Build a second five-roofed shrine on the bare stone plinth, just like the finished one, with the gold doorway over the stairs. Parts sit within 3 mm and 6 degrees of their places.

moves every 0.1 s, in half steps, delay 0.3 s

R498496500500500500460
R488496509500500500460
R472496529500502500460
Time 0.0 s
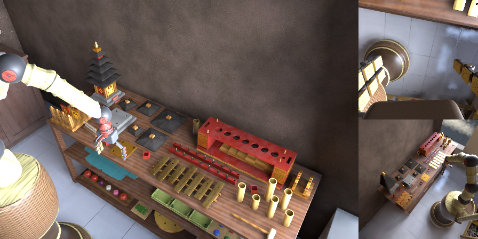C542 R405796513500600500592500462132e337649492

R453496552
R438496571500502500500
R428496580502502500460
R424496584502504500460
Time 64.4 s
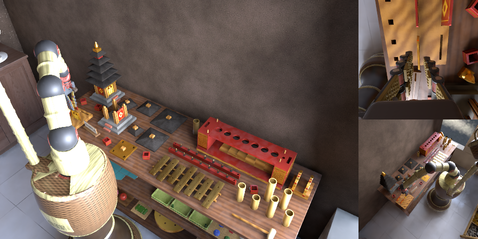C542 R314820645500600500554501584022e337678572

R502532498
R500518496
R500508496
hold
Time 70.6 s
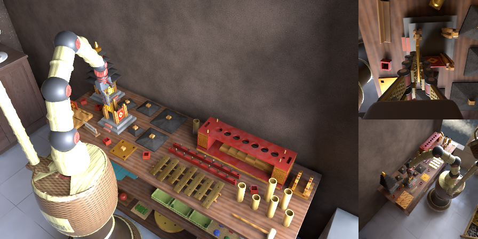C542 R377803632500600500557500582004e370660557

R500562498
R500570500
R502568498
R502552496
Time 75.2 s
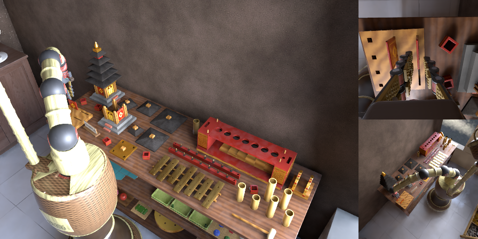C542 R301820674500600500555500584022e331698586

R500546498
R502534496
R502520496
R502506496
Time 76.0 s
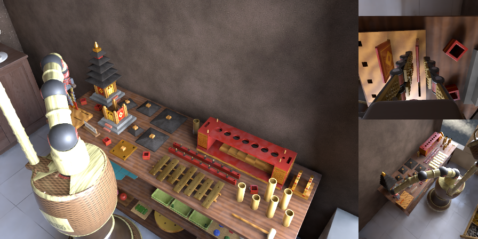C542 R301834674500600500554500584022e330707589

hold
hold
hold
hold
hold
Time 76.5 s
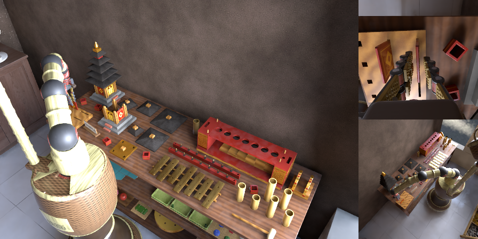C542 R301834674500600500554500584022e330707589

hold
hold
hold
hold
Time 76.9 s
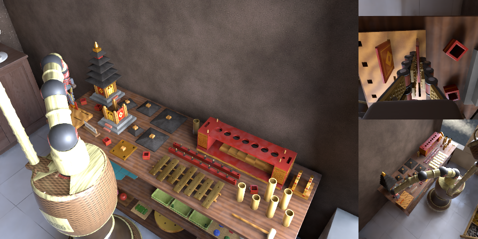C542 R301834674500600500554500584005e330707589

R502492496
R502474496
R504452496
R514428495
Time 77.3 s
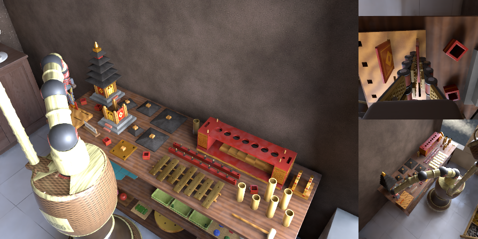C542 R301834674500600500554500584004e330707589

R533420488
R559418483
R581428476500502500500
R596438473
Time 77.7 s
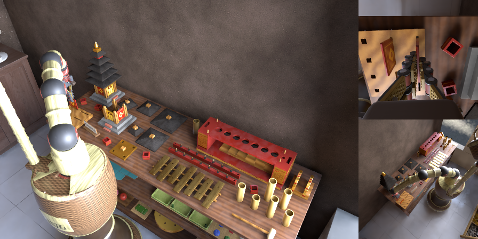C542 R302826673500600500554500584004e331701587

R600448471498502500500
R604456471
R604458471
R606462469
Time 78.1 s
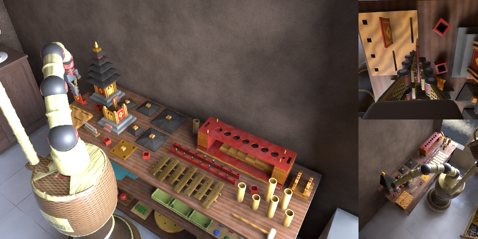C542 R317811669500600501555499584004e340686581

R606462469500502498500
R608464469
R608464469
R608466469498502500500
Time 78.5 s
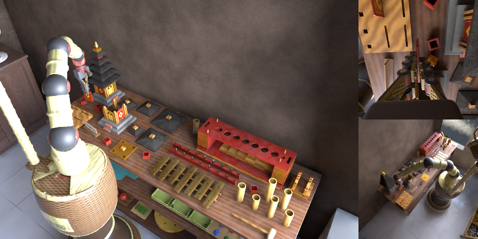C542 R339803664499600500555500584004e352675576

R606466471
R608470469
R608474469
R598484471500502498500
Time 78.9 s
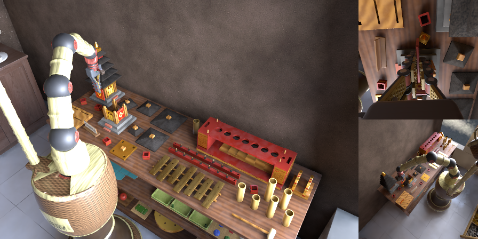C542 R361796658499600500556500583004e363668569

R583494476
R553512485
R526522491
R506518496
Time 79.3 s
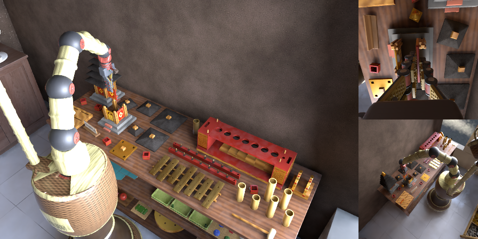C542 R383792652499600500557500582004e373664565

hold
hold
hold
hold
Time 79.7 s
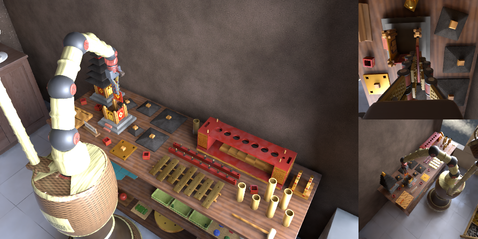C542 R390796651500600500557500582004e376665565

hold
R500500498
R498504500
R498506500
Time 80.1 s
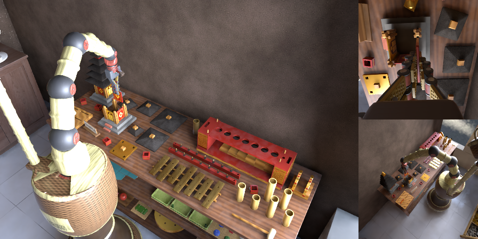C542 R390795651500600500557500582004e376665565

R500506498
R502506496
R502508496
R500508496
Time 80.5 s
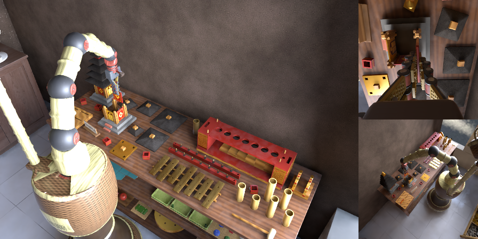C542 R390797651500600500557500582004e376666566

R500506498
R500506498
R500506498
R500506496
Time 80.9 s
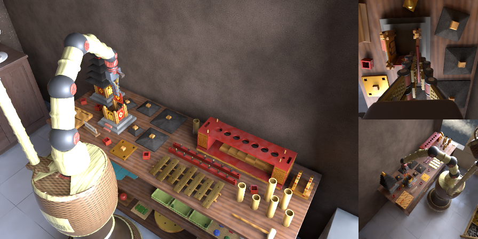C542 R390799651500600500557500582004e376667567

R502506498
R502506498
R502506498
R500504496
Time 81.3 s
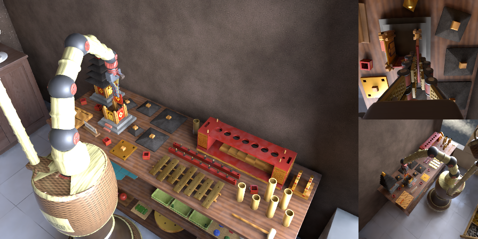C542 R390801651500600500557500582004e376668567

hold
hold
hold
R502516498
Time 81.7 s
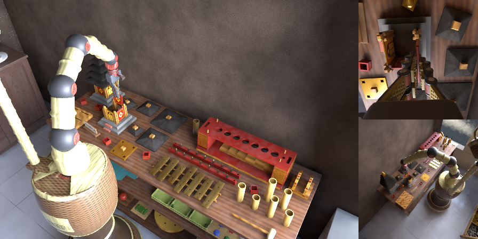C542 R390803651500600500557500582004e376669568

R502538498
R500562498
R500570500
R500568496
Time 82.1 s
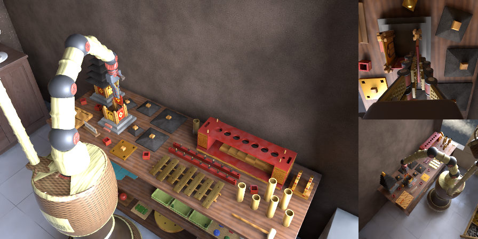C542 R390804651500600500557500582004e376669569

R502552496
R502532496
R500516496
R500506496
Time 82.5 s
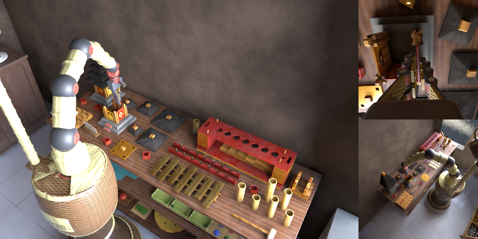C542 R390819651500600499557501582004e377678574

hold
hold
R500498498500500500513
hold
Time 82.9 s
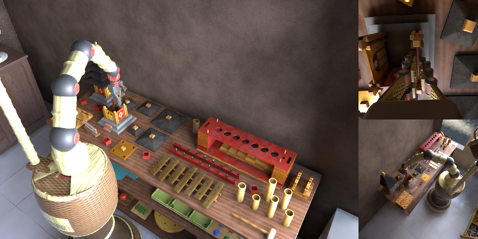C542 R390824651500600500557500582004e377680576

hold
hold
hold
hold
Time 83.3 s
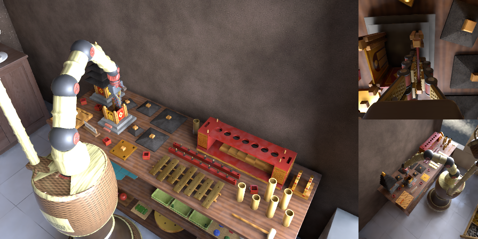C542 R390824651500600500557500582005e377680576

hold
hold
hold
hold
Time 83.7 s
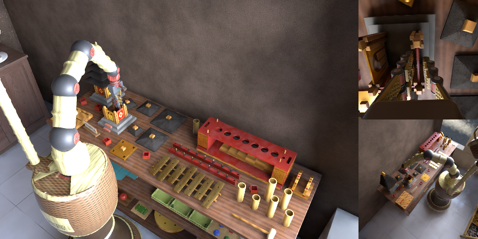C542 R390824651500600500557500582019e377681576

R502466498500500500503
R498438498
R484426499
R462440498
R434456505
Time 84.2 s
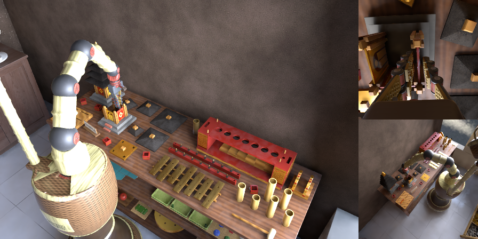C542 R390822651500600500557500582019e377679576

R410472507
R396490507500498502500
R394496507
R396504507
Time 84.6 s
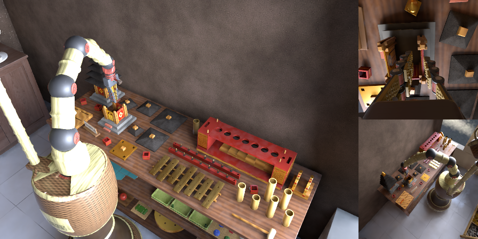C542 R382810651500600500557499582022e373672571

R396508507
R394512507
R394512507500498502500
R394514507
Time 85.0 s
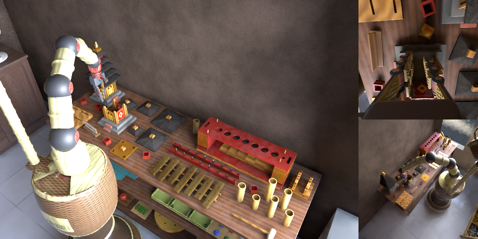C542 R360809653500600500557500583022e362672572

R396514507
R396514505
R396512507502498500500
R396512507
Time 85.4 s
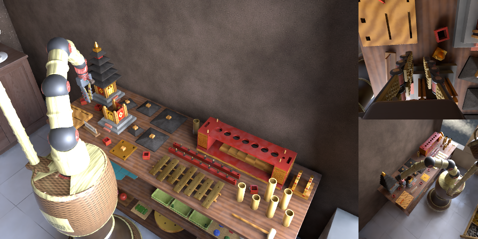C542 R337813655500600500556500583022e350676574

R396512507
R398512507500498502500
R402512505
R422510504
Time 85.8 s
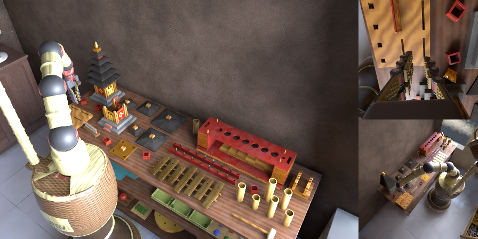C542 R315816657501600500555499583022e338682577

R446504501
R474498501
hold
hold
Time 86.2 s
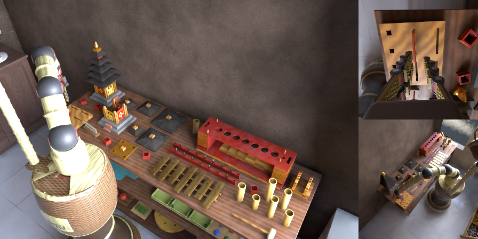C542 R295820659501600500554500584022e328689579

hold
R502520496
R502544496
R502556496
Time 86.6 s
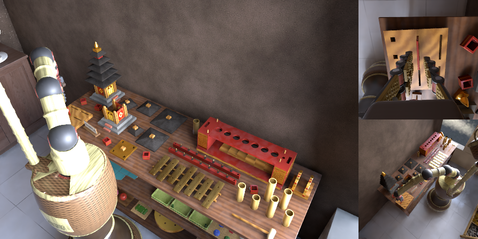C542 R292820659500600500554500584022e326690579

R500544500
R500532498
R502518496
R502506496
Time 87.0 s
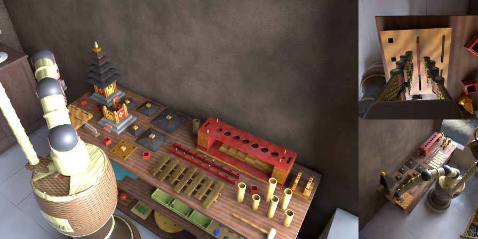C542 R292828659500600500554500584022e325695581

hold
R500496498
hold
R500496496502500500478
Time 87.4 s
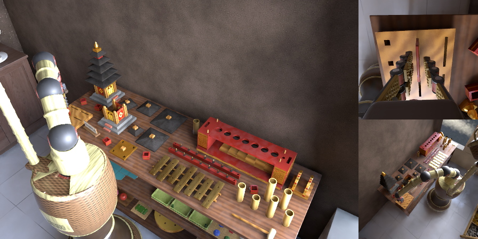C542 R292833659500600500554500584022e325698582

hold
hold
R502496498
hold
hold
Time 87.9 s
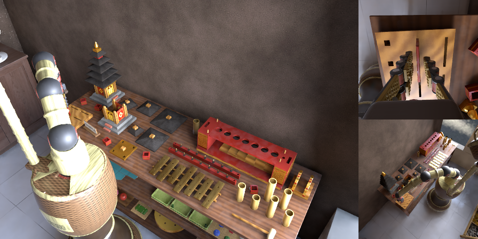C542 R292834659500600501554499584022e325698582

hold
hold
hold
hold
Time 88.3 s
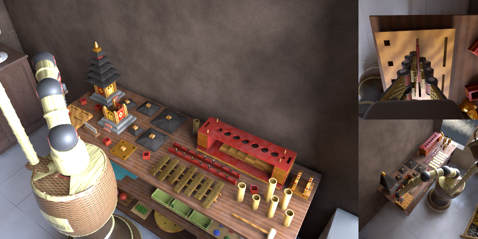C542 R292834659500600501554499584005e325698582

R500492498
R500476498
R504456496
R516442495500508500500
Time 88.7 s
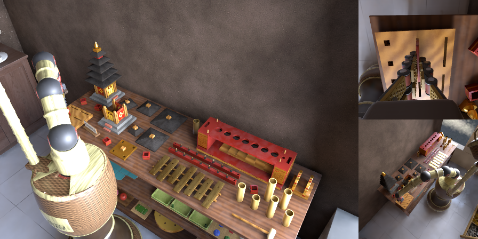C542 R292834659500600501554499584004e325698582

R532438494498518500500
R553442491498528500500
R567446489500536500500
R573454488500538500500
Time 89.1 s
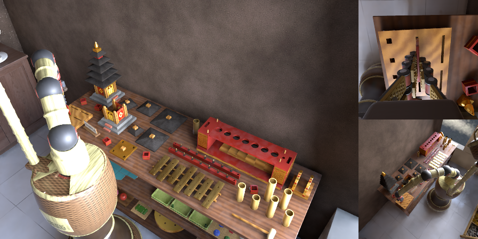C542 R293827659500600501556499583004e326693580

R571458488500538500500
R567464487498538500500
R565466489498538500500
R565468489500538498500
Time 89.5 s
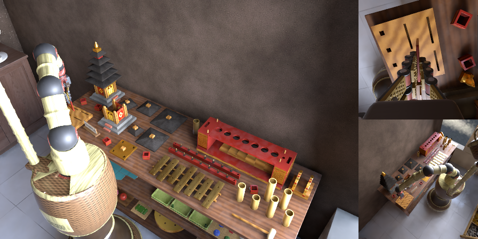C542 R305816657500600501574500567004e334683576

R565468489500538498500
R565468489500540500500
R563470489498540500500
R563470489498538500500
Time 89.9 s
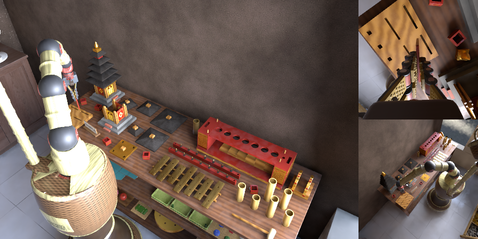C542 R319810655500600501590500545004e341676573

R563470489500536498500
R563470489500538498500
R563470487500538498500
R565470489500538500500
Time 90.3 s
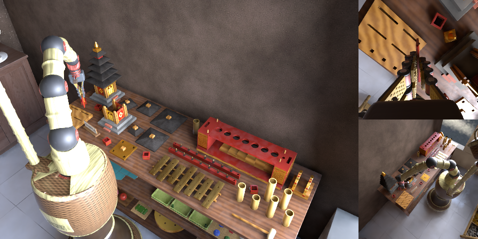C542 R332804654499600500598500518004e348671570

R567470489500538500500
R569472488500538500500
R571470488500538500500
R575470488500538498500
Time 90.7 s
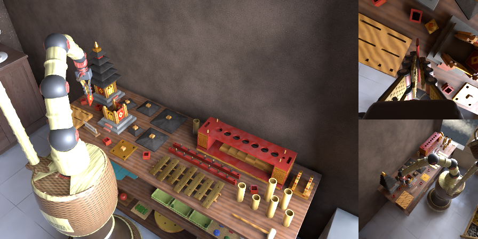C542 R345799652500600501600500490004e355666567

R579474488500538498500
R577482488500534500500
R569492488500528500500
R545508490500520498500
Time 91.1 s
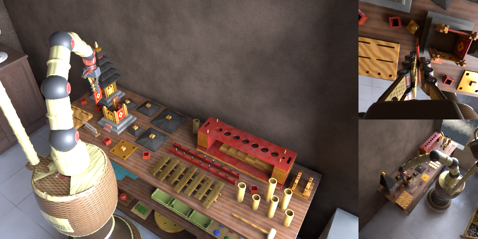C542 R360793650500600501593500463004e362663563

R522520495500512498500
R506516496
R500504498500500500500
hold
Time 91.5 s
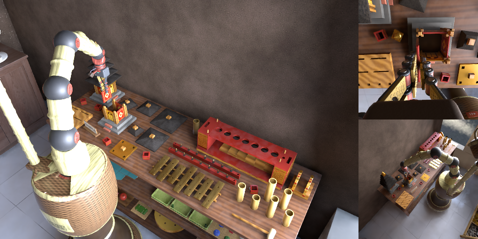C542 R374792648500600501583500444004e368661562

hold
hold
R502500498
R502504498
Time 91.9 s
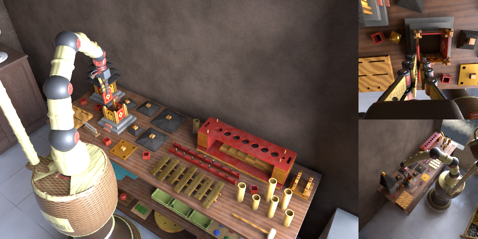C542 R374795648501600500582500443004e368663563

R502508498
R502508498
R502508498
R500506496
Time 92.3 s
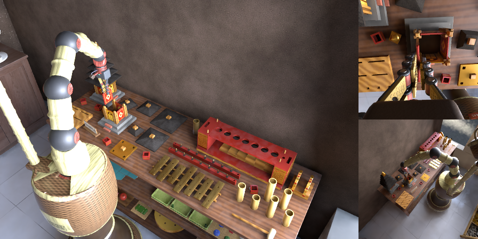C542 R374795648500600500582500443004e368663563

R500508496
R500508496
R500508498
R500508498
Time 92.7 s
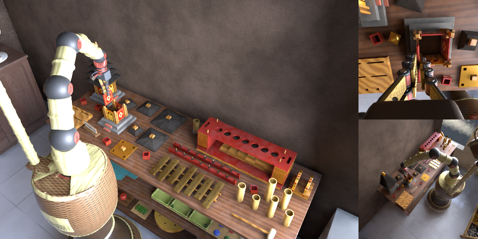C542 R374798648500600500582500443004e368664564

R502508498
R502508496
R502508496
R500508496
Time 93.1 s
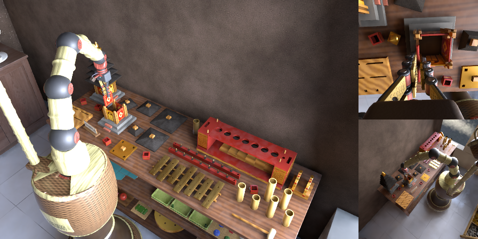C542 R374800648500600500582500443004e368665565

hold
hold
hold
R502514498
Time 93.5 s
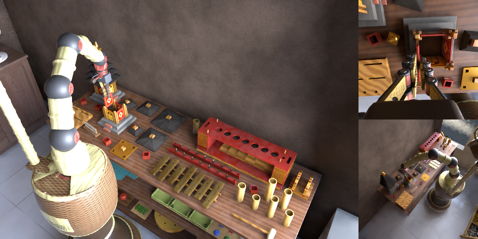C542 R374803648500600500582500443004e369667566

R502536498
R500562498
R500572498
R500570496
